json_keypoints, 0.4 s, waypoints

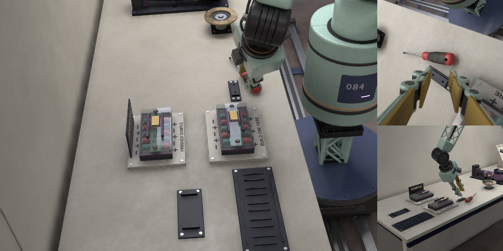R 317 -399 93, -56 -3 -83, 79 27 -55, 36. Camera 1418 -556 933, -74 -1 -68, 4 100 -6
{"arm": {"points": [383.7, -395.0, 192.6, 294.4, -406.6, 108.5, 338.6, -391.2, 78.0]}}

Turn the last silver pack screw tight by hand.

{"arm": {"points": [386.7, -373.3, 172.1, 290.8, -412.3, 104.3, 311.7, -363.6, 74.1]}}
